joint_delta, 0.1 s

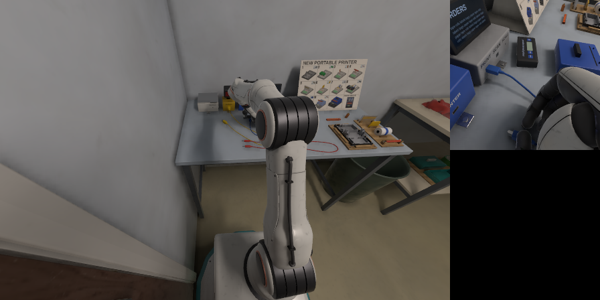R joints -5 29 84 -57 65 107, 782 -48 14, 41 12 -90, 0 -99 -13, 0, tips 25 53 154, 26 80 156, 9 61 105, -14 57 94, -30 55 85. Torso joints 346. Base. Camera 21 152 562, 68 -4 -73, -5 -100 0

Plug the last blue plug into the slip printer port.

R500501502500498502501t500500500i500500500m500501500r500500500l500500500 B500500500
